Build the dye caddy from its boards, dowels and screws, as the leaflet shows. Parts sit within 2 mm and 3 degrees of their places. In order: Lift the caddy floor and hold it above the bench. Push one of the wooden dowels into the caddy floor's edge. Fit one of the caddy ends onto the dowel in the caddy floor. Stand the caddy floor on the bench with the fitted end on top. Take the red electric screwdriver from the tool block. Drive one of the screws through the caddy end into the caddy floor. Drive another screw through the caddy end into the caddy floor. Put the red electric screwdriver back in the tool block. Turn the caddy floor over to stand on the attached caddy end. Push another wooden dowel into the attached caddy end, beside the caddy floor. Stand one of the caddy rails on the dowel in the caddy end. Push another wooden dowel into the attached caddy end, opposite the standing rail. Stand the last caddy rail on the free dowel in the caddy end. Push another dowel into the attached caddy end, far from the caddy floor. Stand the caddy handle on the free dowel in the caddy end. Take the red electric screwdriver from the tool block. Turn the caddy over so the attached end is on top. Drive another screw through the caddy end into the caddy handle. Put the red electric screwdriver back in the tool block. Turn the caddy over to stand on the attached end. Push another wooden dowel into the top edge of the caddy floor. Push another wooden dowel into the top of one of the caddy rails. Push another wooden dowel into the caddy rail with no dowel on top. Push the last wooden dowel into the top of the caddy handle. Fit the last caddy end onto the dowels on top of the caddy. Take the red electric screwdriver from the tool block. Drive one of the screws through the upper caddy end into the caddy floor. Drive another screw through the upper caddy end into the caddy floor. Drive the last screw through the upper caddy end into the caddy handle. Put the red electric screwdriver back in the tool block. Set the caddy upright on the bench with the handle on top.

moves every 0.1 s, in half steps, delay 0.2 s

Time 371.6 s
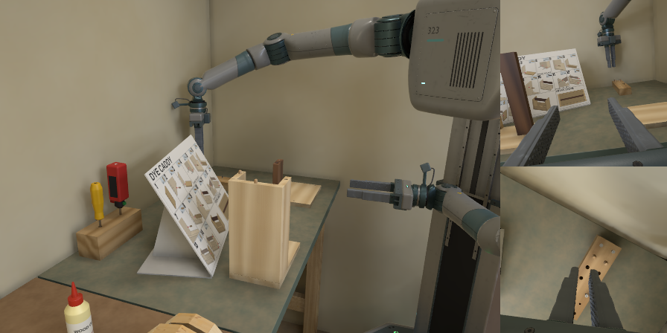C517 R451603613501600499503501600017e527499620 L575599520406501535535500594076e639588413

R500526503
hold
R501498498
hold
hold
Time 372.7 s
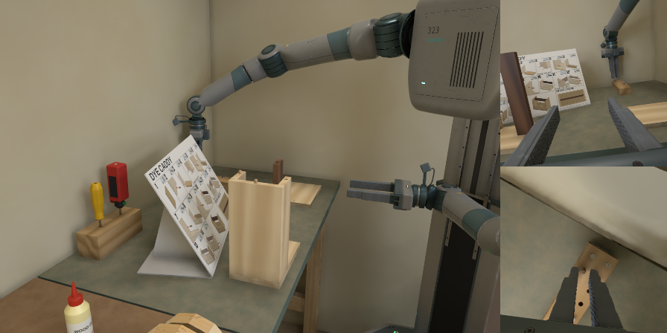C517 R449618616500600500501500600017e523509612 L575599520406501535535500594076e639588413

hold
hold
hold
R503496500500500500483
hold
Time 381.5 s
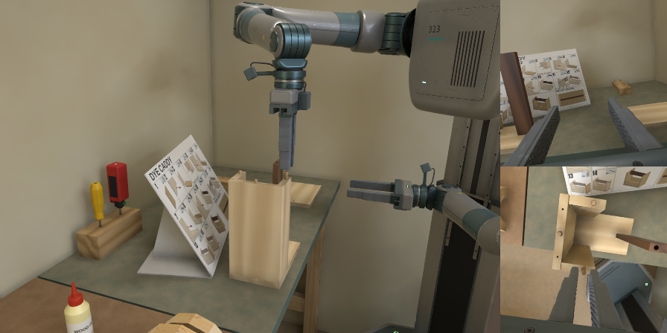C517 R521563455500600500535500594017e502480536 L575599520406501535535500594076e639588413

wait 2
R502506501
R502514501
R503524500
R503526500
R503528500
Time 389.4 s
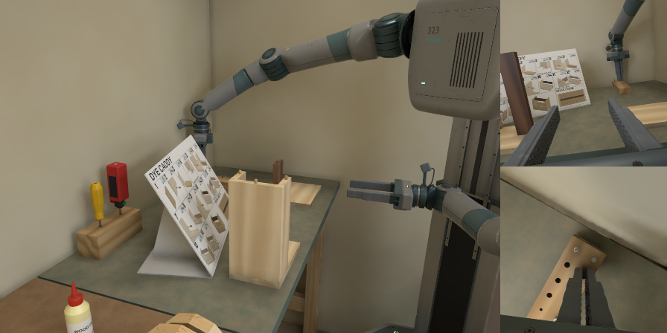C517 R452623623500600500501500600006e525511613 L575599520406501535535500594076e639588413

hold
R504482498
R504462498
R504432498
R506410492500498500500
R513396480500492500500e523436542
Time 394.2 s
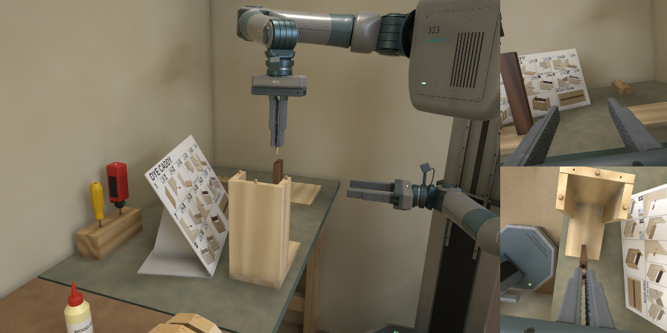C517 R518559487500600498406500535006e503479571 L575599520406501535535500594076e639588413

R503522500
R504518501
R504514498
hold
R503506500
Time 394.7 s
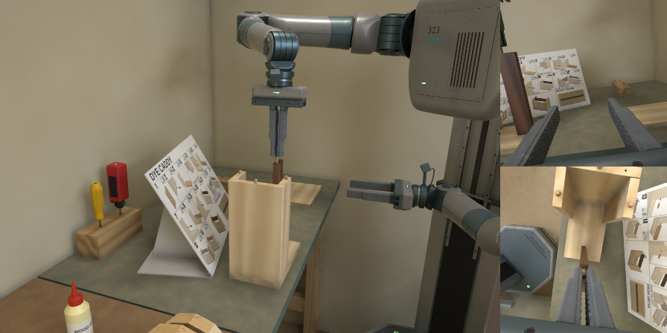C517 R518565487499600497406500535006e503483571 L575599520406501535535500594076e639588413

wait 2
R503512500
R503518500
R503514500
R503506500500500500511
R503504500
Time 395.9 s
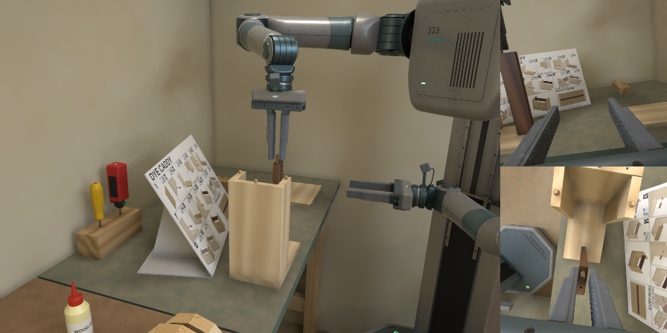C517 R518567487499600498406500535017e503484570 L575599520406501535535500594076e639588413

R501482498
hold
hold
R503498500500500500483
hold
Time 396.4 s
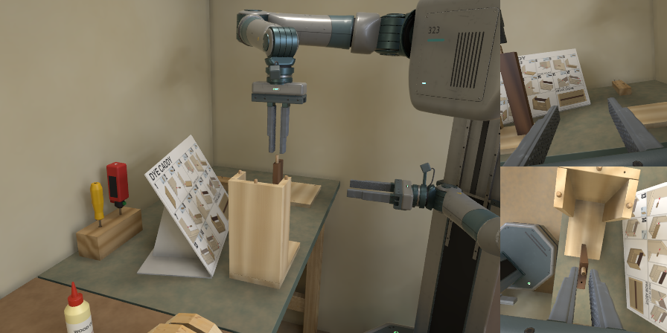C517 R518562487500600500406500535017e503482570 L575599520406501535535500594076e639588413

hold
hold
R503500500
R503508500
R503516500e499504494
R503526500
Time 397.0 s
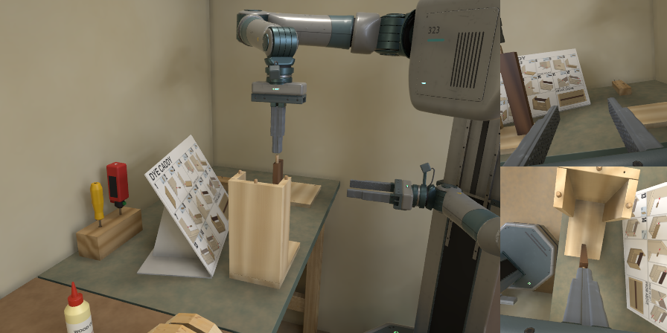C517 R518563487500600500406500535000e503482570 L575599520406501535535500594076e639588413

R504528498
R504538498
R503546500
R503550500
R503550500
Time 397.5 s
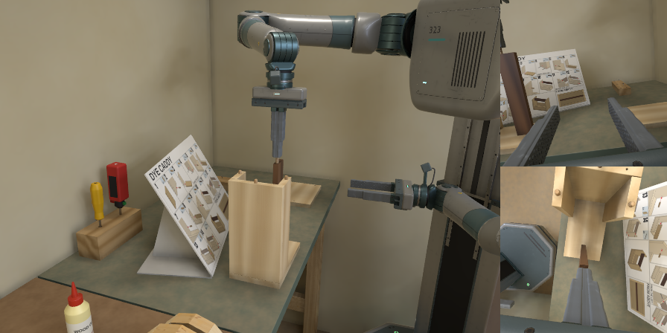C517 R518566487499600499406499535000e503483569 L576599520406501535535500594076e639588413

R503548500
hold
hold
R503526500
R503510500
R503484500498500499500
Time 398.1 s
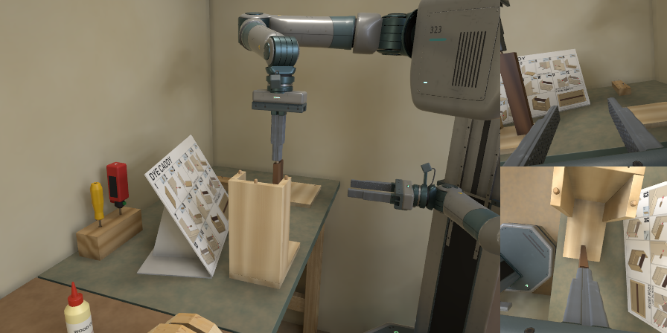C517 R518568487499600499406499535000e503484569 L576599520406501535535500594076e638588413

R503458500
R504430498496500502500e505456514
R507416500496500502500
R507426500
R504446501
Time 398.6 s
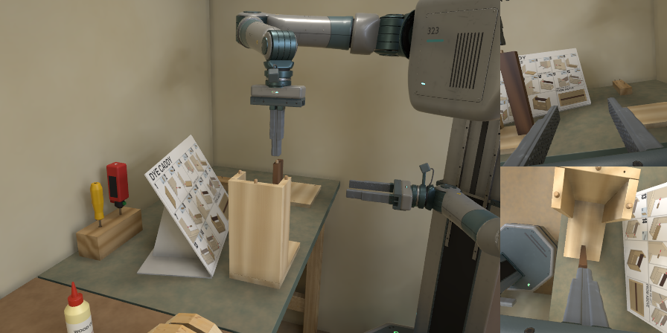C517 R517563487500600499406500535000e503481570 L575599520406501535535500594076e639588413

R503470500
hold
hold
hold
hold
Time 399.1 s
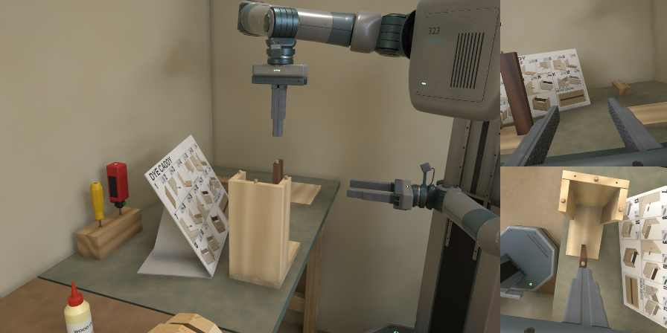C517 R518552487499600497406500535000e504475572 L575599520406501535535500594076e639588413

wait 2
B500503495
B499510485
B498517473
B498524462
B498530452
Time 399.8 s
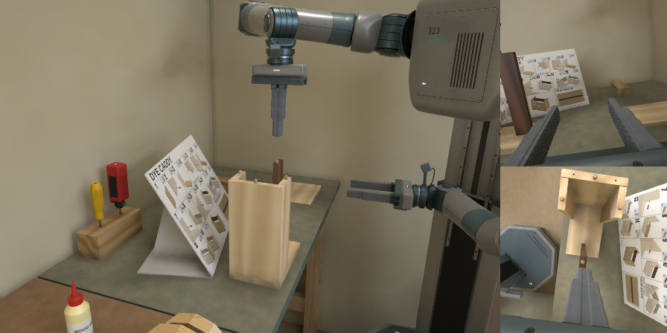C517 R518552489499600497407500537000e506475573 L576599521407501536536500593076e638588412

B498536443
B498541436
B498545429
B498548424
R502498497 B498550420
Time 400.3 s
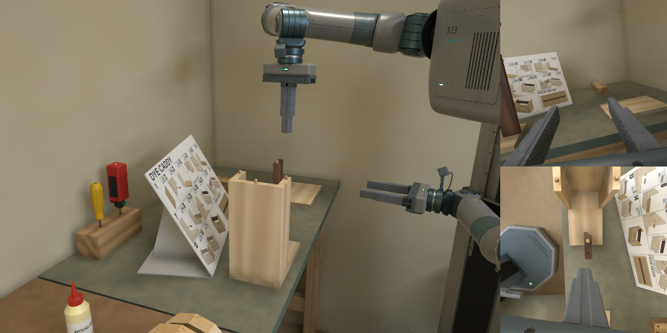C517 R525552498499600498415500553000e529475584 L588599519415501553553500585076e629588401

B498551419
B498552418
B498551419
B498549422
B498546427
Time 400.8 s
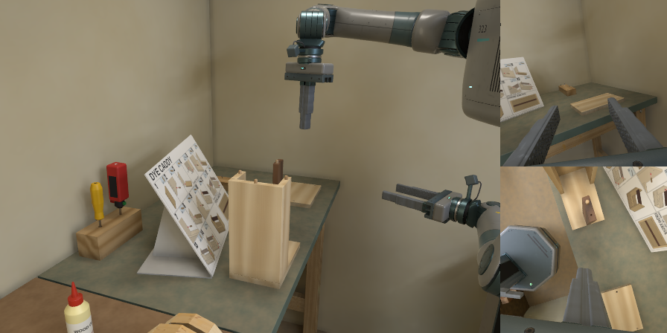C517 R540552511498600498434500575000e567475592 L606599513433501575575500567076e612588389

B498542433
B498537440
B498532449
B499526458
B499520469
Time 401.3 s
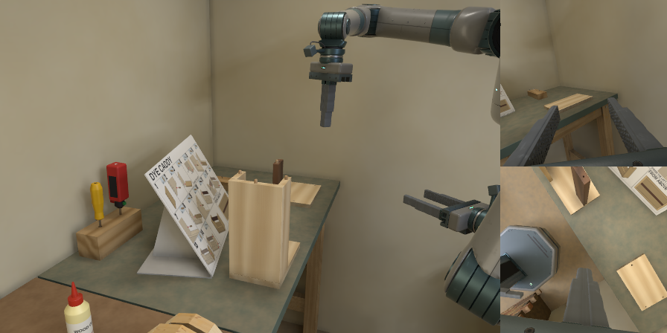C517 R555552518498600499455500589000e603475590 L620599503455501589589500545076e593588382

B499513480
B499506491
hold
hold
hold
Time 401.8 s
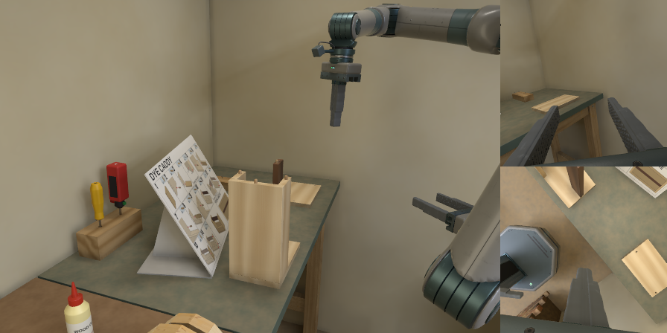C517 R562552520497600499465500594000e616475586 L624599498464501593593500536076e586588380

hold
hold
R500488503500496500500
R500482513500492500500
R496490535501484498500
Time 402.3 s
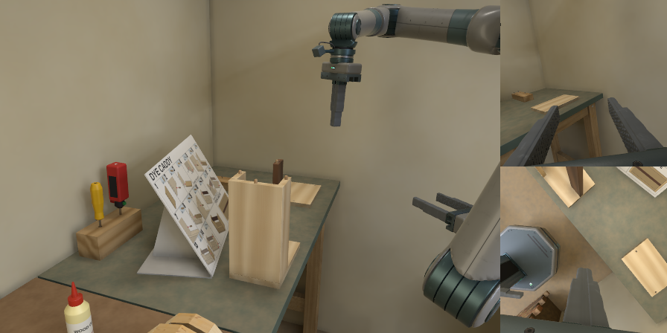C517 R562552520497600499465500594000e616475586 L625599499464501593593500536076e586588380

R492510557500476497500
R489542584500470497500
R485568606500466497540
R485586621500464497540
R481590628500464497540e542544521
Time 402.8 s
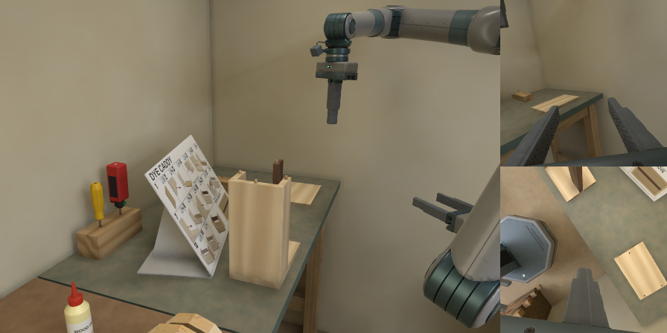C517 R560552529499600498452501588000e622477589 L625599499464501593593500536076e586588380

R482588631501466498540
R482586634501466498540
R482586634501466498540
R481588636501466498538
R481592633501464498500e489542494
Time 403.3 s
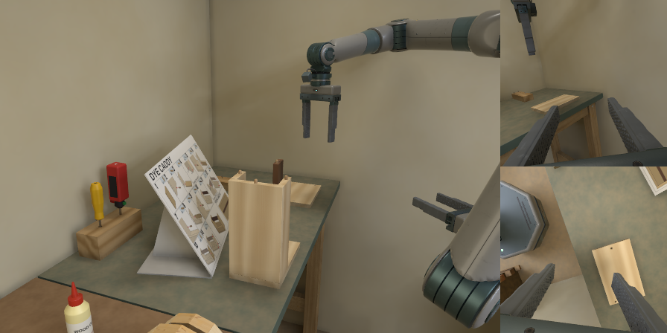C517 R556572557502600497431504572089e630487594 L625599499464501593593500536076e586589380

R480596630501464498500
R482604621500464497500
R484612608498464499500
R488614583500468500500
R491608558502474501500
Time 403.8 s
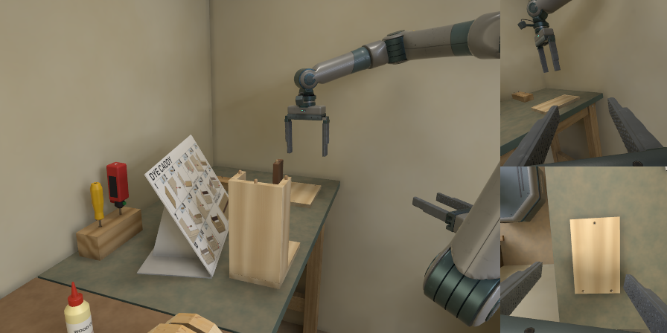C517 R552593587506600497414507551127e629497593 L625599499464501593593500536076e586588380

R493584532502484501500e463552472
R495558514e471534478
R496528502
hold
hold
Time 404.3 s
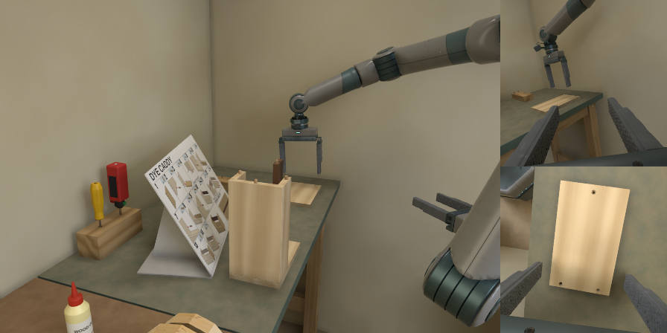C517 R551615600508600497407508535127e621510587 L625599499464501593593500536076e586588380

hold
hold
R504510495
R505526494
R506544492
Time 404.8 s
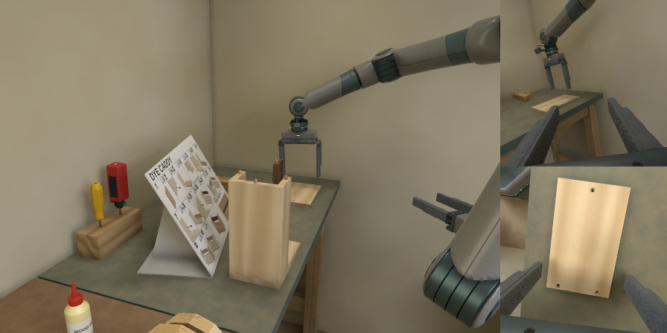C517 R550616600507600497407508535127e621511587 L625599499464501593593500536076e586588380

R504550491
R505548494
R502538494
R502528497
R502518497
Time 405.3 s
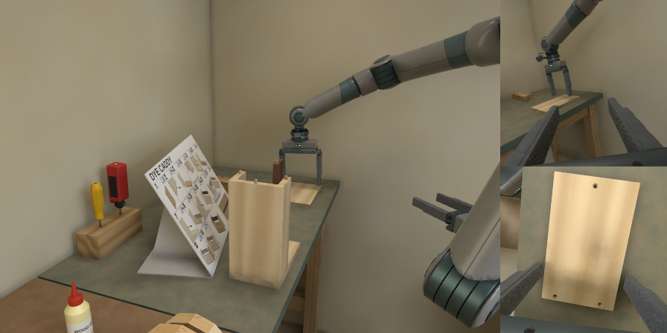C517 R551626599507600497407508535127e619517584 L625599499464501593593500536076e586588380

R505510496
R506502495
R508498493502502501500
R509496494
R506498495502504504500
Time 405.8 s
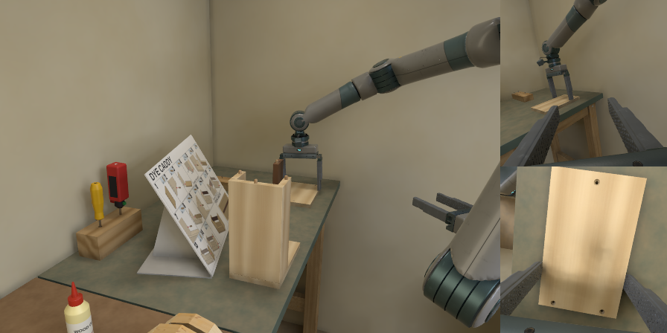C517 R552630599507600497407508535127e619520583 L625599499464501593593500536076e586588380

R505500496501502506500
R504500498502502507500
R504502498502500507500
R502504497502500507500
R502508497504502505500
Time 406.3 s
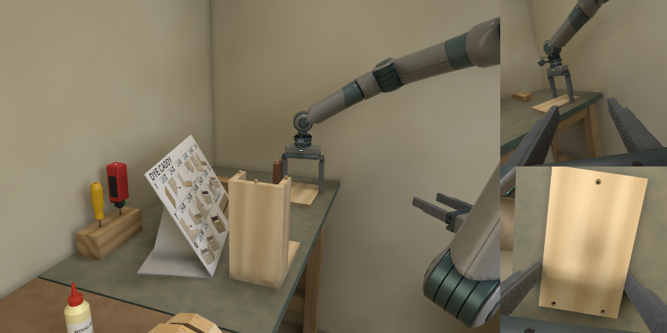C517 R553630599504600498407504537128e622519585 L625599499464501593593500536076e586588380

R502512497502502504500
R501514498502500504500
hold
R501510498
hold
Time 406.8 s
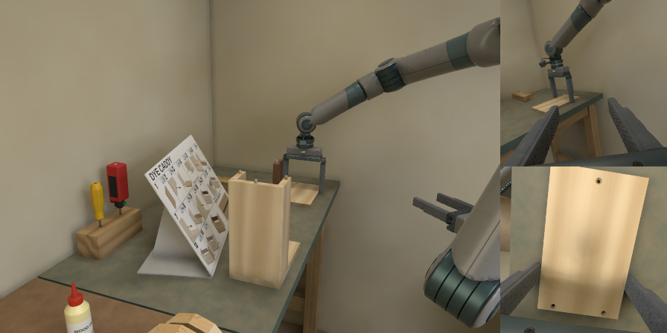C517 R553632599500600500407500538128e624519586 L625599498464501593593500536076e586588380

hold
hold
R502500497500500500490
R502500497500500500490
R502498497500500500490
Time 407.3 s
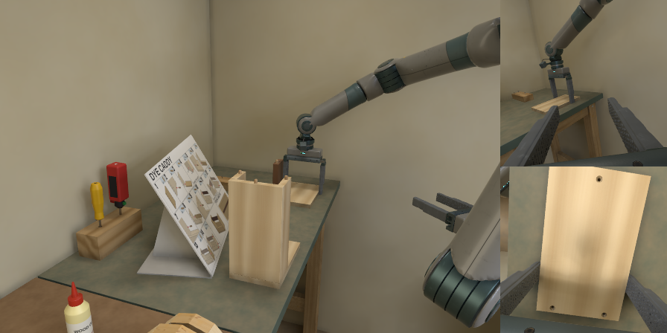C517 R553633599500600500407500538128e624520586 L625599499464501593593500536076e586588380

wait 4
R500488497
R500476497e499484504
R500452497e506470512
R501430496e511456518
R500406493499504502500
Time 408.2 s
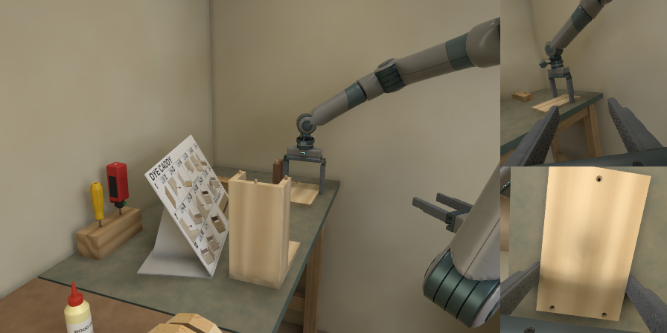C517 R553632599500600500407500538127e624519586 L625599499464501593593500536076e586588380

R498392489499508502500
R494398481500516500500
R493412472498528499500
R488418453498546499500
R480414433498564499500e489460502
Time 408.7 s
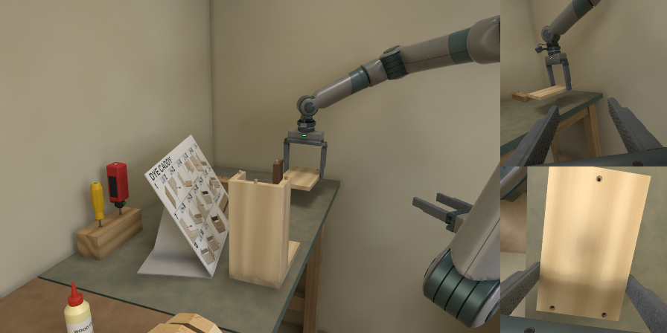C517 R552614597499600501409499541127e629508591 L625599499464501593593500536076e586588380

R473408410500574500500e480456497
R470408393500580500500e469458492
R465412379499582502500e456462485
R461418371497584500500e448466479
R459422364497584500500e439468472
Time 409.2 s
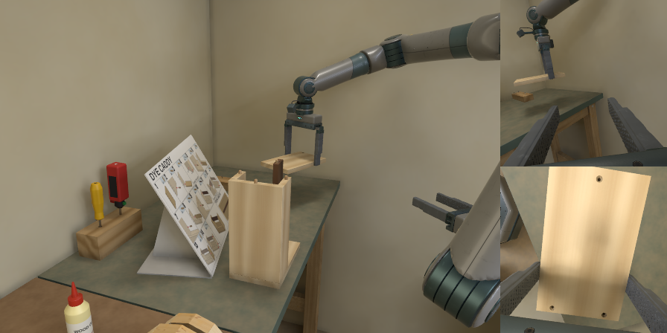C517 R548595583500600501437499578127e627498592 L625599499464501593593500536076e586588380

R457422358497584500500e429468464
R456422352499582502500
R457426350500582500500
R457428350500580500500
R454430351499580502500e412470434
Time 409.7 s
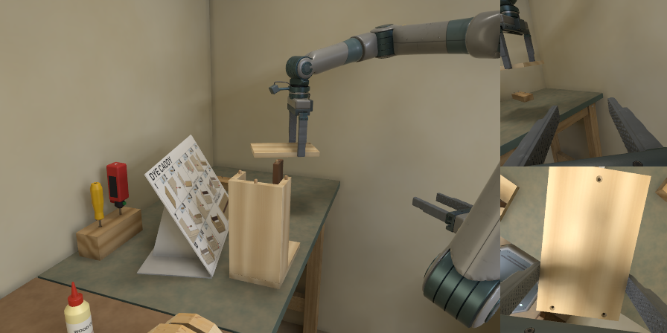C517 R538579553500600501497499600127e614491586 L625599499464501593593500536076e586589380

R454432351499580502500e412466427 Le497496500
R454436351499582502500e412462417
R455450349499582502500e413474410 Le497506500
R454458351499584502500e416480405
R456470355499584502500e420486400
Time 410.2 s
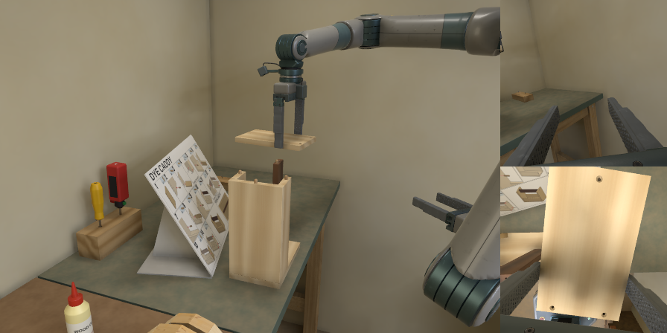C517 R528564521501600501555499583127e595483571 L625599499464501593593500536076e586589380

R459482362499584502500e427490398
R461486368500582503500
R464486378500582503500
R468486389502582501500
R472488404502580501500
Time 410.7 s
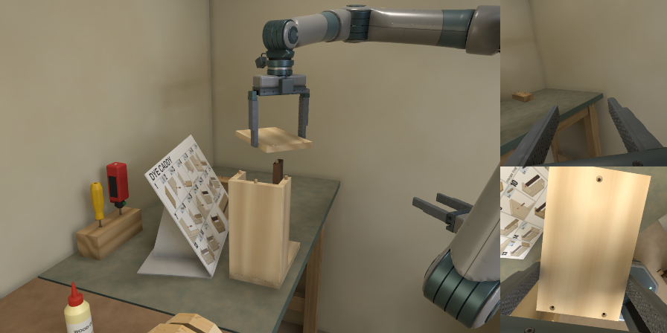C517 R518558490501600500594499533127e578480549 L625599498464501593593500536076e586588380

R479492424499570502500e472496434
R485498446500556503500e482496451
R492506467499538502500e487504468
R496510479502522501500e491508476
R498508489500510500500e495506486
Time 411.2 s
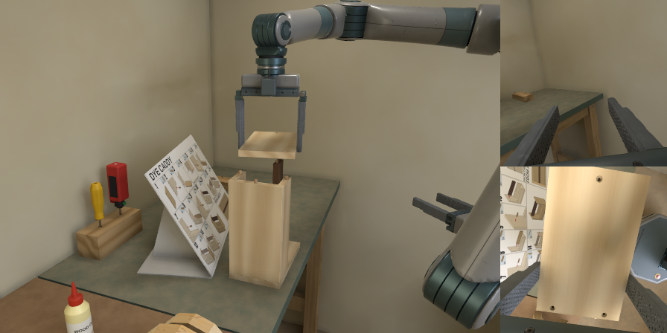C517 R512557470501600499597499477127e569479532 L624599498464501593593500536076e586588380

R501504496
hold
R503496500502500501500
hold
hold
